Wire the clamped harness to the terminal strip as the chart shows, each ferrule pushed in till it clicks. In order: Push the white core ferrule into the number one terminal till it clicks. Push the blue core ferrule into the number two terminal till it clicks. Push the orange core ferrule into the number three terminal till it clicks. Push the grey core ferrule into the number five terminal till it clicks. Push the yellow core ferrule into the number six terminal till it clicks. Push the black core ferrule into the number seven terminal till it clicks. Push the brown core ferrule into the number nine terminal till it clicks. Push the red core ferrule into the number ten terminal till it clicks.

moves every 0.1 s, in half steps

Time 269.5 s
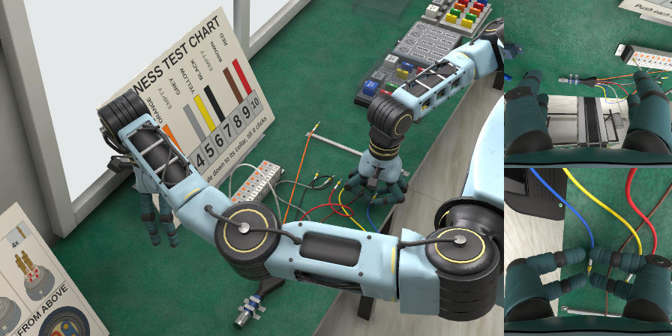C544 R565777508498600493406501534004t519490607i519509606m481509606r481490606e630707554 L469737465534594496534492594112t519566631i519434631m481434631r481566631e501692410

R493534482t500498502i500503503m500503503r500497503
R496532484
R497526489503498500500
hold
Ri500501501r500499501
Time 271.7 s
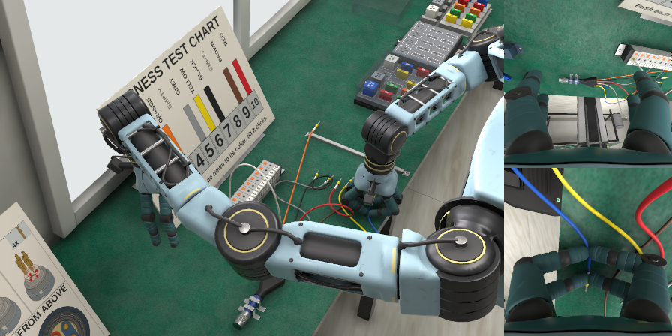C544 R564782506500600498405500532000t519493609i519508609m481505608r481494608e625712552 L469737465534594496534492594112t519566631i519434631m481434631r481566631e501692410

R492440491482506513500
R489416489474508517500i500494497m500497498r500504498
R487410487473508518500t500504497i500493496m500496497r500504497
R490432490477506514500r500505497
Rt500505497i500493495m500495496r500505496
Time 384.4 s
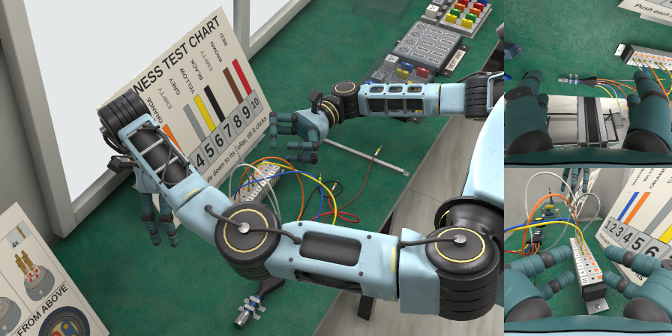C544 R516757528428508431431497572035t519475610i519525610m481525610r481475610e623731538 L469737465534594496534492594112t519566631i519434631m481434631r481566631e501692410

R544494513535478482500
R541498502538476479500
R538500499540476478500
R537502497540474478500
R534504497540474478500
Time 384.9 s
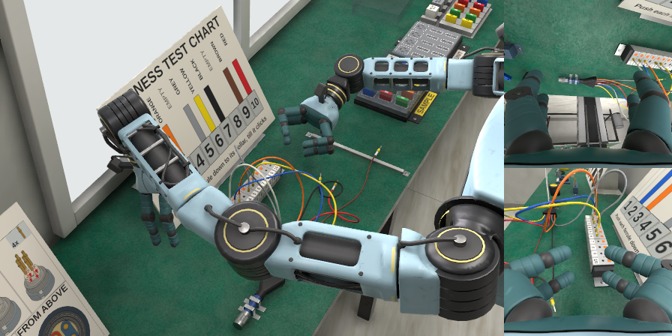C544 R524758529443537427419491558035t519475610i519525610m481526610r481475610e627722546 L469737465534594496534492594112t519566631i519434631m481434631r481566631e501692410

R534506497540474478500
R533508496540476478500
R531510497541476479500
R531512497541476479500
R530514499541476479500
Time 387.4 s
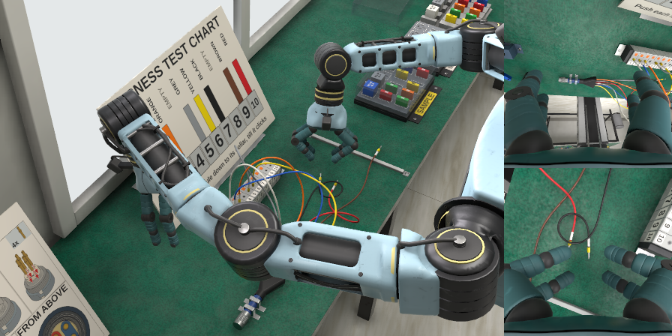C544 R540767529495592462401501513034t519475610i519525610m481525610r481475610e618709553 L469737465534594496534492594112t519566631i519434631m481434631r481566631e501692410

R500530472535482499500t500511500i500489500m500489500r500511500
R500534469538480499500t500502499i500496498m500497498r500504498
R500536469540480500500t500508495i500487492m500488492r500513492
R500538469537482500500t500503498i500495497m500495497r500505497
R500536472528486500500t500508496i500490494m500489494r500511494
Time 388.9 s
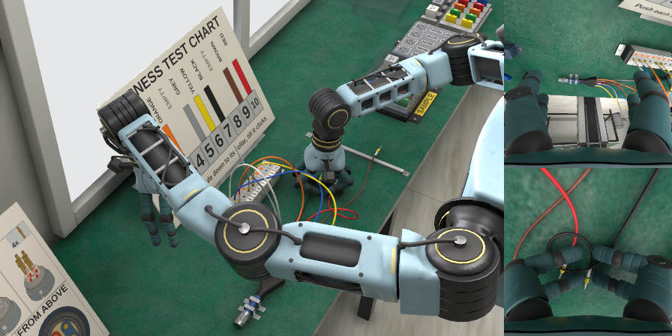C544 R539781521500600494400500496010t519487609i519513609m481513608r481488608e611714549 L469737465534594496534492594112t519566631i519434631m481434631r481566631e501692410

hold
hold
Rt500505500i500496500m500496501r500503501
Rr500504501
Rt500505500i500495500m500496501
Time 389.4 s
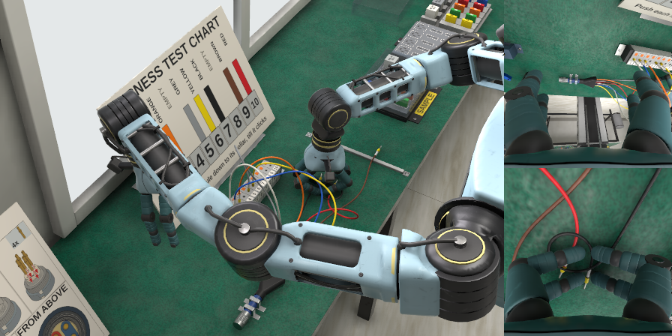C544 R539781521500600494400500496004t519491609i519510609m481510608r481489608e610714549 L469737465534594496534492594112t519566631i519434631m481434631r481566631e501692410

Rt500505500i500495500m500496501r500504501
Rt500505500i500495500m500496501r500504501
Rt500505500i500495500m500496501r500504501
Rt500505500i500494500m500501501r500499501
Rt500502499i500498499m500500501r500500501
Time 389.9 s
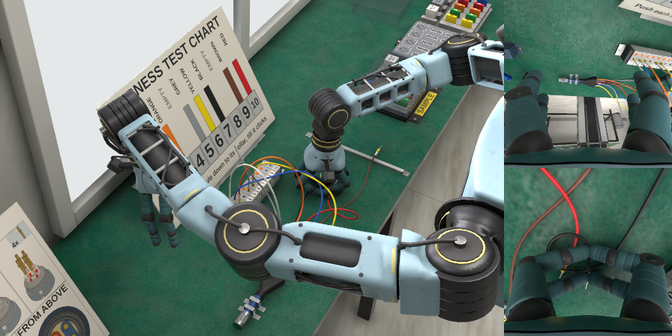C544 R539781521500600494400499496000t519495611i519508611m481506609r481493609e611713549 L469737465534594496534492594112t519566631i519434631m481434631r481566631e501692410

Rt500504496i500494495m500496497r500504497
R503506497500500500500
R501504499m500496498r500504498
R504500499
R501486496496502501500
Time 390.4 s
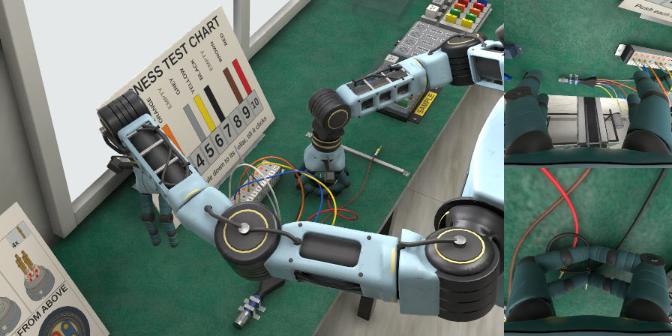C544 R539781520500600494400499496000t519495610i519508610m481506608r481494608e611714549 L469737465534594496534492594112t519566631i519434631m481434631r481566631e501692410

R499462493487506504500
R496438487480510508500t500504497
R494424486474512511500t500505497i500493495m500496497r500504497
R494430486476512510500i500492495m500495497r500505497
R496452490t500505496m500495496r500506496
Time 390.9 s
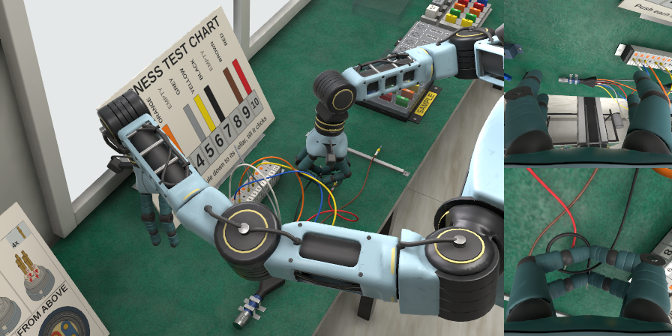C544 R538771518494598482400494502000t519495610i519508610m481505608r481494608e614711551 L469737465534594496534492594112t519566631i519434631m481434631r481566631e501692410

Ri500491494m500494496
Rt500506495i500490493m500493495r500507495
R501496499499500501500
Rt500507495i500489492m500492494r500508494
hold
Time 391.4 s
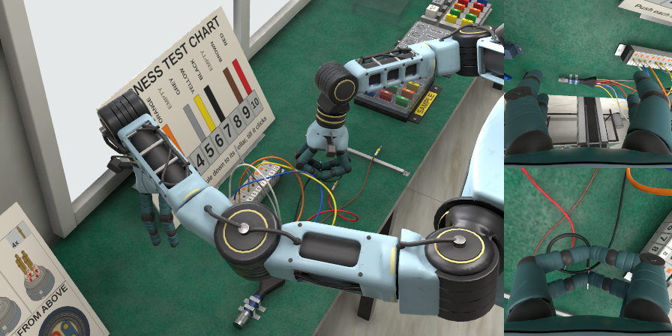C544 R538768518492597479400493504000t519496610i519507610m481505608r481494608e615710551 L469737465534594496534492594112t519566631i519434631m481434631r481566631e501692410

R500498500t500507494i500488491m500491493r500509493
R492490503489506506500t500508494
R479478507476512510500t500508493i500487490m500490492r500510492
R472468511466516514500
R466460514462518515500t500509493i500486489m500489491r500511491
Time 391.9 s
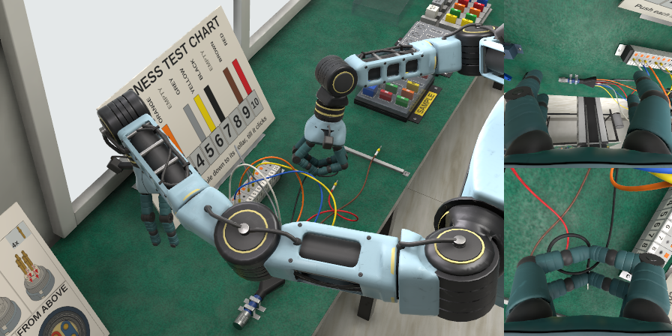C544 R535765518487594469401490510000t519496610i519507610m481505608r481494608e617710552 L469737465534594496534492594112t519566631i519434631m481434631r481566631e501692410

R466460514460520517500e517496503
R466462514459520518500t500509492i500486488m500488490r500512490
R467464513459522518500t500510491i500485487
R466468511459522518500m500487489r500513489
R467472510460522520500i500484486
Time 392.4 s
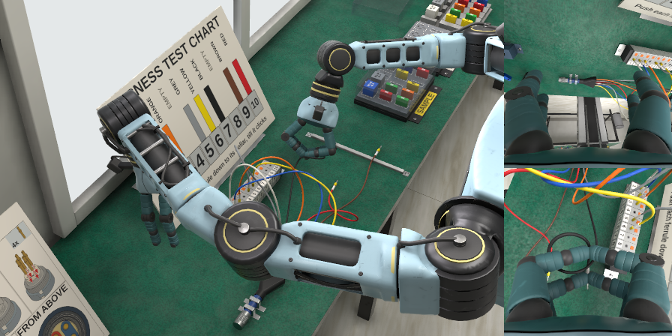C544 R528757521471580447405484528000t519496609i519507610m481505608r481494608e620711552 L469737465534594496534492594112t519566631i519434631m481434631r481566631e501691410

R467474507460520520500t500511491m500486488r500514488
R469478506460520520500t500511490i500483485m500486487r500514487
R467482504459520518500i500483484r500515486
R469486503459520518500m500485486
R469488503459522518500t500512489i500482483m500485485r500516485
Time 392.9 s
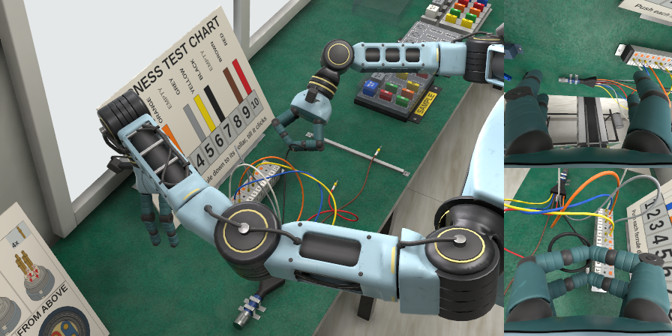C544 R520753521454558433412483545000t519496609i519506610m481505608r481494609e622716549 L469737465534594496534492594112t519566631i519434631m481434631r481566631e501691410

R470490501459522518500
R472494500460522517500t500513488i500482482m500484484r500517484
R475496497460520517500i500481482r500517483
R475500494460520517500i500481481m500483483
R476506493459522518500t500513487i500480480m500483482r500518482
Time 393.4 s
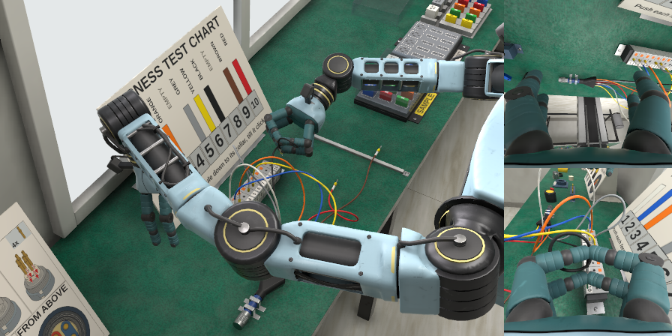C544 R514751521439532428422488561000t519496609i519506609m481505608r481494609e622723544 L469737465534594496534492594112t519566631i519434631m481434631r481566631e501691410

R476510490460522520500t500514487r500519481
R470516484462522518500t500514486i500480479m500482481e486548455
R466520477463520517500i500479478m500482480r500519480
R462524470470516513500m500481480r500520479
R461524466479512510500t500515485i500479477m500481479
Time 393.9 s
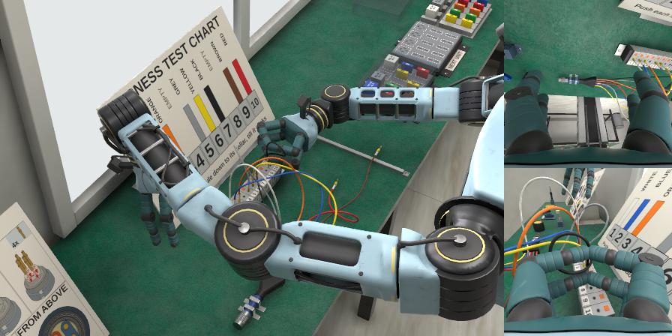C544 R508753519428507431431497572000t519496609i519506609m481505608r481494609e619733535 L469737465534594496534492594112t519566631i519434631m481434631r481566631e501692410

R470516473r500520478
R483508483i500478476m500480478r500521477
R494502491t500516484i500478475m500480477
Rr500521476
Rt500516483i500477474m500479476r500522475
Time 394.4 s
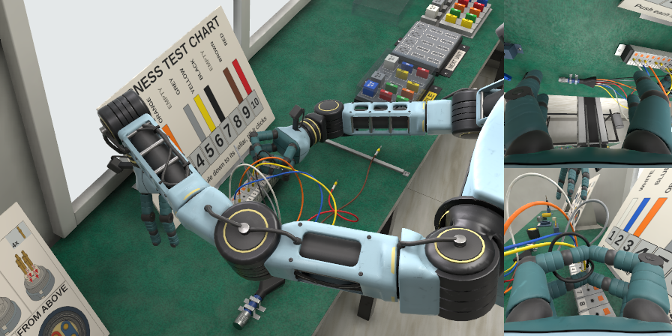C544 R503756515425500434434500575000t519496609i519506609m481505608r481494609e616736531 L469737465534594496534492594112t519566631i519434631m481434631r481566631e501692410

hold
R500502497
R497506497499500501500
R496510496
R497510497
R499510499
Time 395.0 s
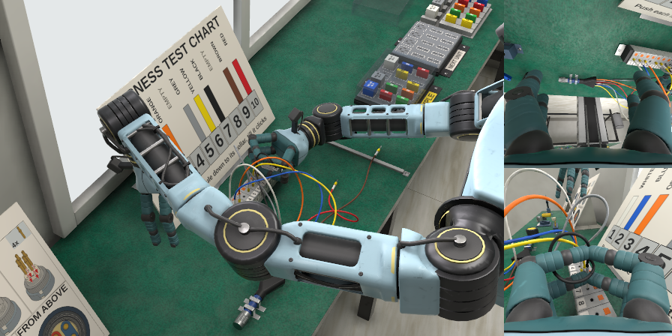C544 R502758515425499434434500575000t519496609i519506609m481505609r481494609e615736530 L469737465534594496534492594112t519566631i519434631m481434631r481566631e501692410

R501512499
R501510499
hold
hold
hold
hold
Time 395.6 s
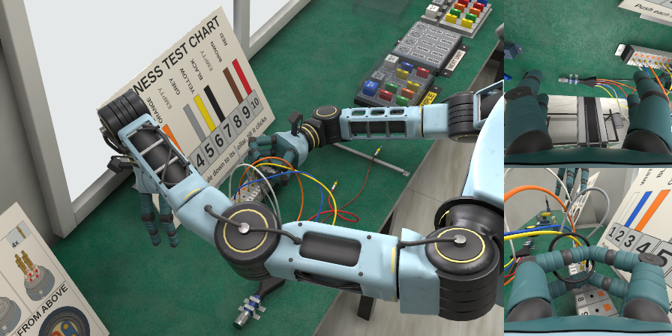C544 R502759515425499434434500575000t519496609i519506609m481505609r481494609e614736529 L469737465534594496534492594112t519566631i519434631m481434631r481566631e501692410

R501506499
R503512500
R503518500501500499500
R503520497500500497500
R503520497
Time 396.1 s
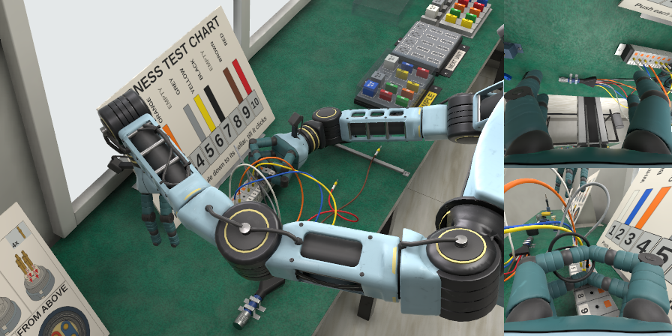C544 R503761515425499434434500575000t519496609i519506609m481505609r481494609e613736529 L469737465534594496534492594112t519566631i519434631m481434631r481566631e501691410

hold
R500516497m500479475
hold
hold
R501506499
R501498499
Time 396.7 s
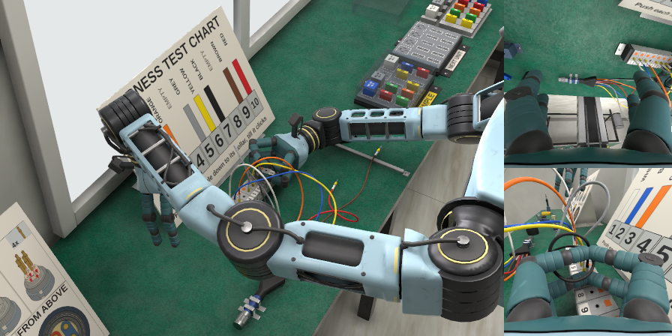C544 R503761515425500434434500575000t519496609i519506609m481505609r481494609e613736529 L469737465534594496534492594112t519566631i519434631m481434631r481566631e501691410

R501496499
hold
hold
hold
hold
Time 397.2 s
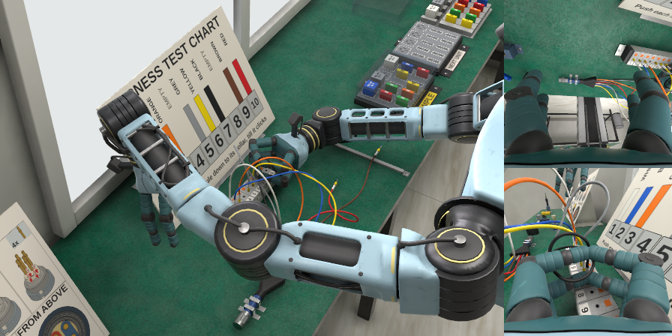C544 R503761515425500434434500575000t519496609i519506609m481505609r481494609e614737529 L469737465534594496534492594112t519566631i519434631m481434631r481566631e501692410

hold
R500498497t500513486i500480477m500482479r500519478
Rt500501494i500493490m500495491r500506490
Rt500486500i500512499m500513500r500488499
R501500499t500484501i500520501m500520501r500481501
R504500501t500480502i500520503m500521503r500480503
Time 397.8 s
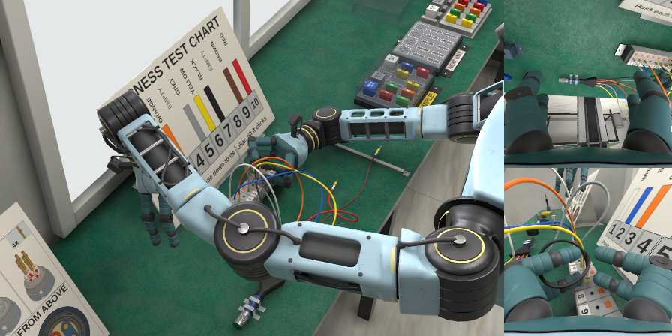C544 R503761515425500434434501575020t519482609i519518609m481518609r481482608e613737529 L469737465534594496534492594112t519566631i519434631m481434631r481566631e501692410

R508500503t500484501i500512502m500512502r500488502
R511500506t500488500r500495501
R516498507i500501500
R523498511
R527498516
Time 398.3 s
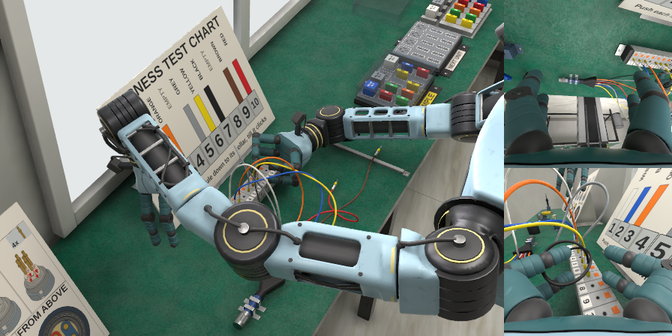C544 R505761517425500434434501575034t519475609i519525610m481525610r481474610e615737530 L469737465534594496534492594112t519566631i519434631m481434631r481566631e501692410

R530498519t500492500
R532500521
R538500524t500498500e524492516
R541498527t500499500
R544498530t500499500
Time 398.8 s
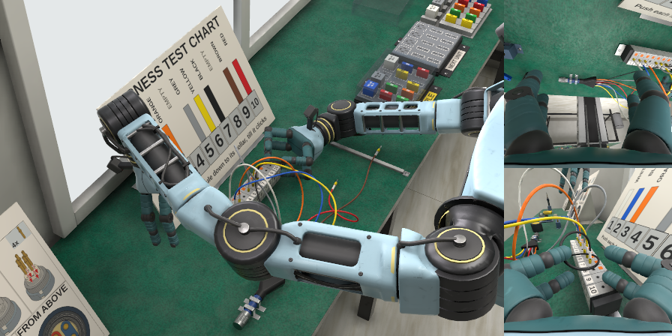C544 R512761522425500434434501575034t519475609i519525609m481526610r481474610e621736532 L469737465534594496534492594112t519566631i519434631m481434631r481566631e501691410

R545498528t500500501
R544496527t500500501
R539494526t500501500
R528494517t500500499
hold
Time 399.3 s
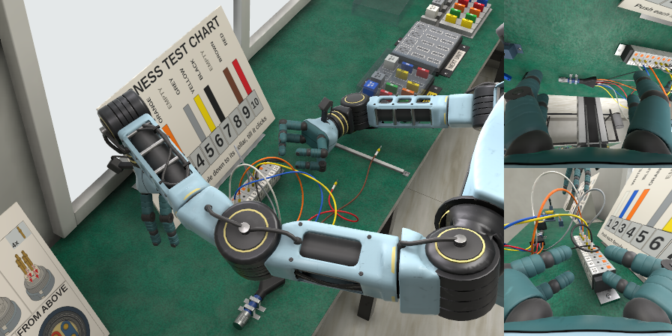C544 R520760527425500434434501575034t519475610i519525609m481526610r481474610e627734534 L469737465534594496534492594112t519566631i519434631m481434631r481566631e501691410

hold
hold
hold
R524500507511496492500
R547500516523492483500
R564502524533490476500
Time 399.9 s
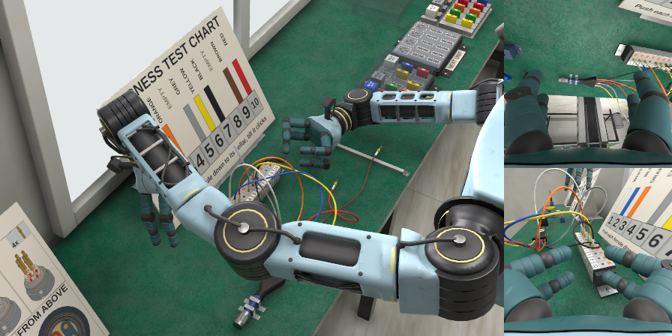C544 R523761528426506433433500574034t519475609i519525609m481526610r481474610e630732537 L469737465534594496534492594112t519566631i519434631m481434631r481566631e501691410

R569502527535488473500
R572502527537488472500
R572502527535486470500
R572502527535486470500
R572502527535486470500e537428537
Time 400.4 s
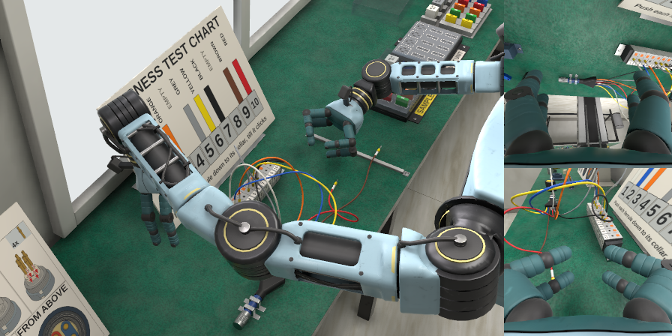C544 R537762534436537433427495568034t519475609i519525609m481526610r481474610e641720546 L469737465534594496534492594112t519566631i519434631m481434631r481566631e501691410

R572504527535486470500
R573504529537488472500
R573504529537488472500
R575504530538488470500
R575504530537486469500
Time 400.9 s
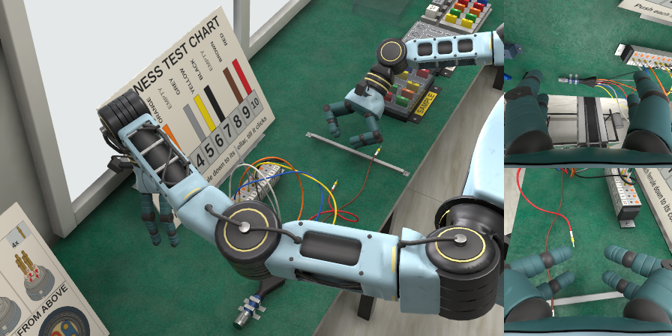C544 R552764540451565441420494560034t519475609i519525609m481526610r481474610e649706551 L469737465534594496534492594112t519566631i519434631m481434631r481566631e501691410

R575504530535486470500
R575506530535486470500
R575506530535488470500
R575506530537488469500
R571504529535488470500
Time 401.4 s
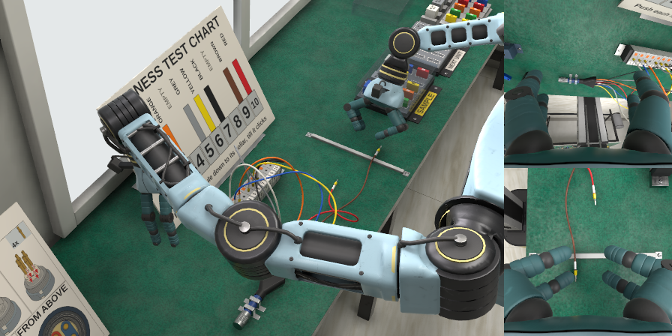C544 R567766547471586457414497552034t519475609i519525609m481526610r481474610e654695552 L469737465534594496534492594112t519566631i519434631m481434631r481566631e501691410

R552502521524490479500
R530500510514494489500
hold
hold
R501498499
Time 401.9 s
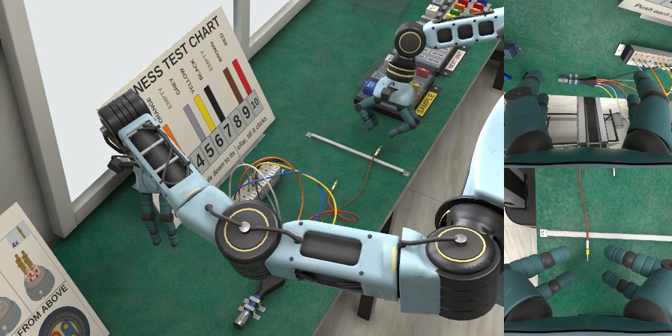C544 R574766550481592466412499548034t519475609i519525609m481526610r481474610e656691552 L469737465534594496534492594112t519566631i519434631m481434631r481566631e501691410

hold
R497508492507500496500t500512500i500488500m500489499r500511499
R490522476517500489500
R483536463528498483500t500506499i500495499m500492499r500508499
R479542456534498480500t500504496i500492495m500491495r500509495
R479544459535498482500t500502500i500497500m500497500r500503500
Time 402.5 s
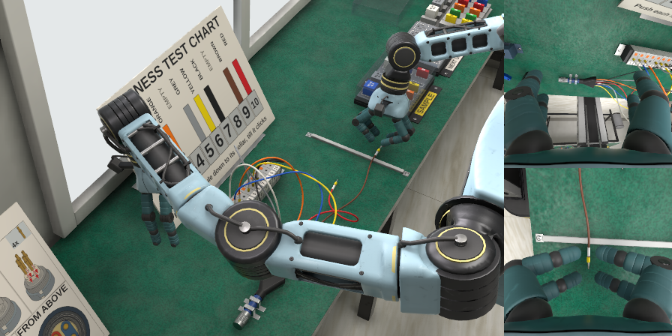C544 R572771546489597477412501547014t519485608i519515608m481515608r481485608e652697552 L469737465534594496534492594112t519566631i519434631m481434631r481566631e501691410

R482542465530498485500t500505498i500492496m500494496r500506496
R486540472523500489500t500509495i500488492m500489492r500511492
R493536482514500494500t500499502i500502502m500501502r500499502
R497528489t500496503
R500516494
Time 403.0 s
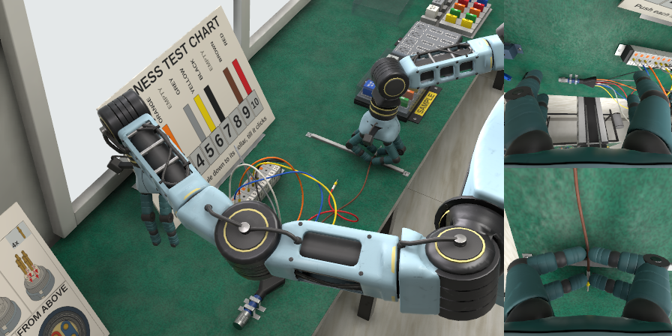C544 R570780542496600492412501547005t519489608i519510607m481510607r481490607e646707551 L469737465534594496534492594112t519566631i519434631m481434631r481566631e501691410

Rt500498501i500503502
hold
hold
Rt500505500i500495500m500495500r500505500
hold
Rt500505500i500495500m500495500r500505500
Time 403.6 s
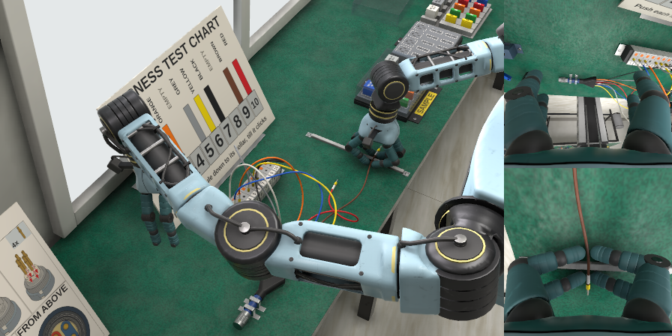C544 R570781542496600492411500547005t519489609i519511609m481511609r481489609e646707551 L469737465534594496534492594112t519566631i519434631m481434631r481566631e501691410

Rt500505500i500495500r500505500
Rt500502499i500497498m500497498r500503498
Rt500508493i500487489m500486489r500513489
Rt500513487i500480479m500479479r500521479
Rt500516484i500478475m500477474r500523474
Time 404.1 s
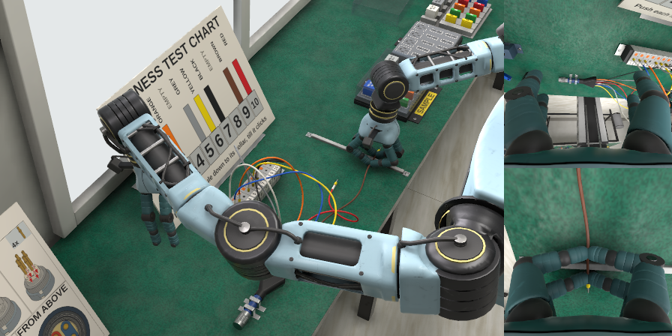C544 R570781542496600492411500547000t519494608i519506608m481505607r481495607e646707551 L469737465534594496534492594112t519566631i519434631m481434631r481566631e501691410

Rt500515486i500479477m500480478r500520478
hold
R500494497
R496466493491502506500r500521477
R493438490484504513500
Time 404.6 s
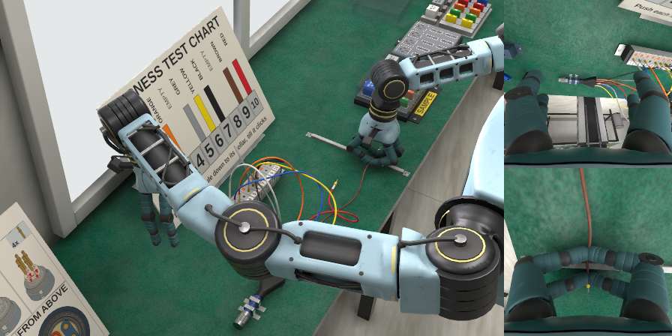C544 R569779541495599491412500547000t519495607i519505607m481505608r481495608e646707551 L469737465534594496534492594112t519566631i519434631m481434631r481566631e501691410

R493442490484504513500
R497462492m500479477
hold
hold
hold
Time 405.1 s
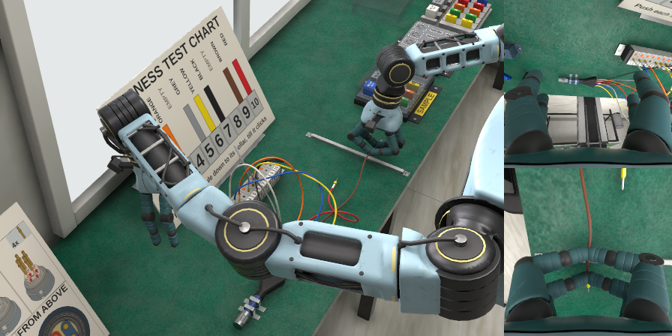C544 R568772540490598484412499548000t519495607i519505607m481505608r481495608e649702552 L469737465534594496534492594112t519566631i519434631m481434631r481566631e501691410

hold
R479506513500498500500
R455514528500494500500
R435518539500492500500
R429518542500490500500
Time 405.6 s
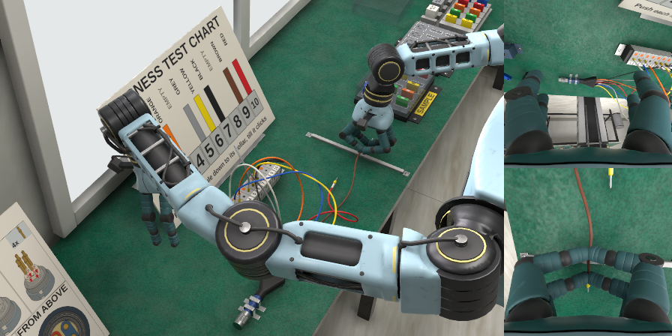C544 R563774544490598483411499546000t519495607i519505607m481505608r481495608e644707552 L469737465534594496534492594112t519566631i519434631m481434631r481566631e501691410

R425516541501490501500
R425512538501490501500
R421508534501490501500
R419504532503490500500
R416500529503490500500
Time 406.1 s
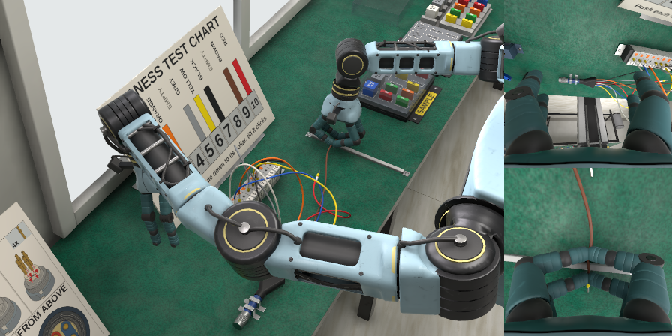C544 R547776552492598482408500540000t519495607i519505607m481505608r481495608e627715550 L469737465534594496534492594112t519566631i519434631m481434631r481566631e501691410

R421498528503490503500
R442496518
hold
hold
hold
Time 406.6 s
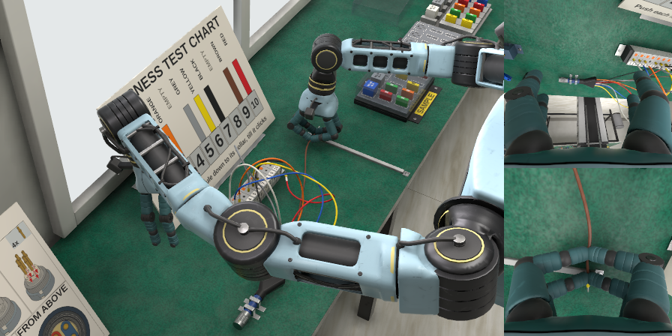C544 R537776556492598482407499536000t519495607i519505607m481505608r481495608e616716548 L469737465534594496534492594112t519566631i519434631m481434631r481566631e501691410

hold
hold
hold
hold
hold
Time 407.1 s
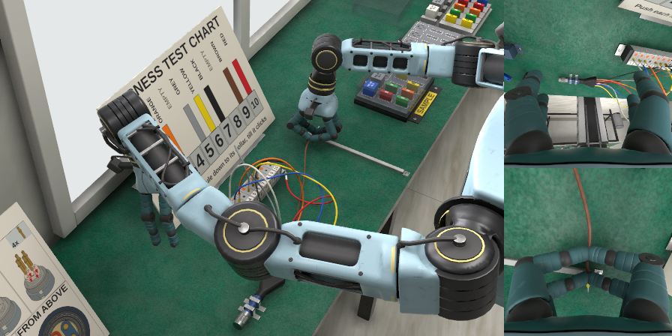C544 R536776556492598483407498536000t519495607i519505608m481505608r481495608e616716548 L469737465534594496534492594112t519566631i519434631m481434631r481566631e501691410

hold
R524500493504504496500
R547502487509508494500
R564502482513510493500t500515485m500479476e555490513
R569502479513512493500e557486514
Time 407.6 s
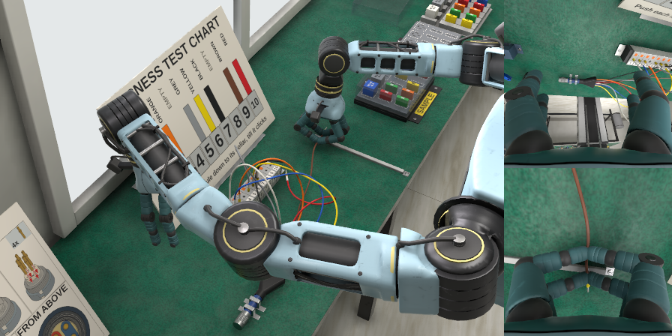C544 R542777554493599487408499539000t519494608i519505608m481505608r481495608e621716549 L469737465534594496534492594112t519566631i519434631m481434631r481566631e501691410

R568504478513512493500
R565508478511510492500
R555514479509508492500
R542518483507506493500
R527516487504504496500
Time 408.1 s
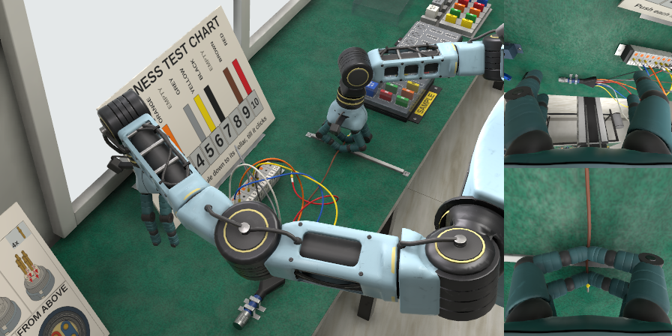C544 R554779551497600496411500545000t519494608i519505608m481505608r481495608e631714551 L469737465534594496534492594112t519566631i519434631m481434631r481566631e501692410

R513508493
hold
hold
hold
R517494489500506500500
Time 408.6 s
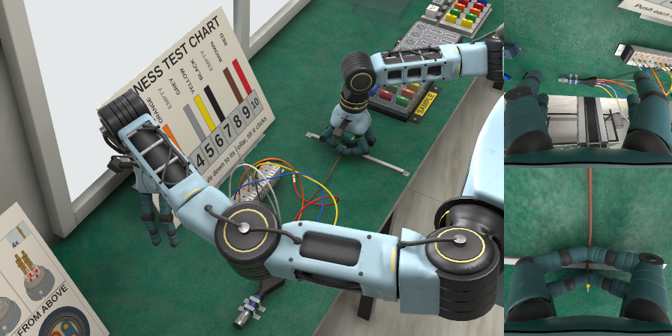C544 R556780550498600496411500546000t519494608i519505608m481505608r481495608e632714551 L469737465534594496534492594112t519566631i519434631m481434631r481566631e501692410

R533490479500510500500
R545492472500512500500
R550496470500512500500
R548502472500512500500
R544506473499512499500
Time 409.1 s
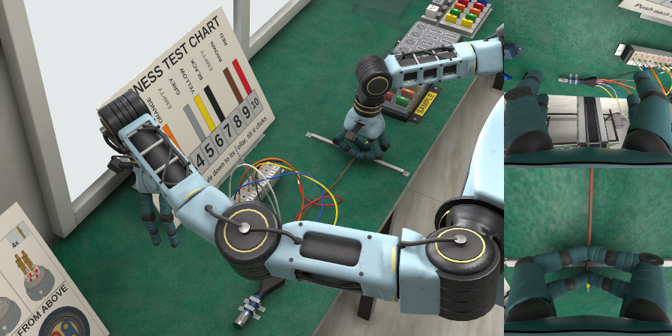C544 R563779546498600497415500552000t519494608i519505608m481505608r481495608e640710551 L469737465534594496534492594112t519566631i519434631m481434631r481566631e501692410

R531504480
R517502489
R507500493500502500500
R503500497
hold
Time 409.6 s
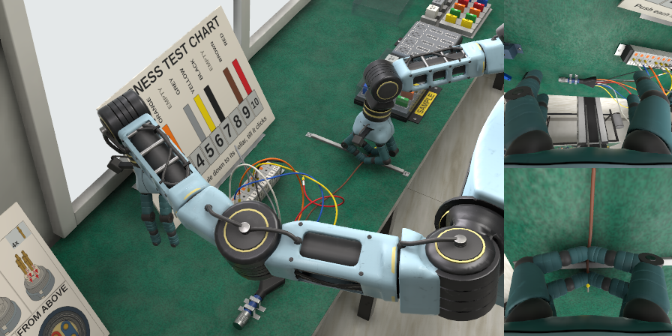C544 R567780543498600497417500555000t519495608i519505608m481505608r481495608e643709551 L469737465534594496534492594112t519566631i519434631m481434631r481566631e501692410

R501498499
Rt500513487i500481480m500481479r500519479
Rt500504494i500492491m500492490r500509490
Rt500492500i500507500m500507499r500494499
Rt500488501i500512501m500513501r500488501
Rt500488502i500514502m500515502r500486502
Rt500494502i500509502m500509502r500491502
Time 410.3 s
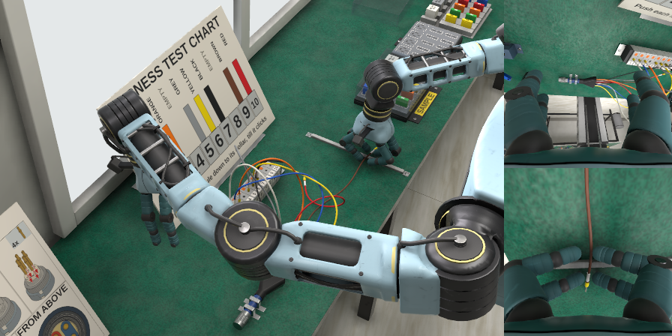C544 R567780543498600497417500555011t519485608i519513608m481513608r481488608e643709551 L469737465534594496534492594112t519566631i519434631m481434631r481566631e501692410

Ri500503501
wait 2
R501498499t500500499
R499482499
R497454497
R476438490496494501500
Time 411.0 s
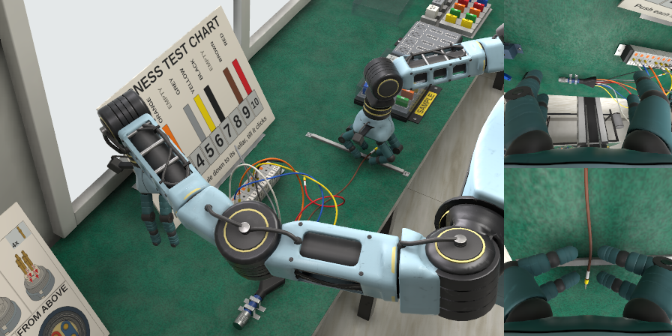C544 R567777543498600497417500555020t519482609i519518609m481519609r481482609e643708552 L469737465534594496534492594112t519566631i519434631m481434631r481566631e501692410

R446438480489488506500
R415450471483480508500
R395462466479476510500
R388474461474474511500
R388484461473472513500
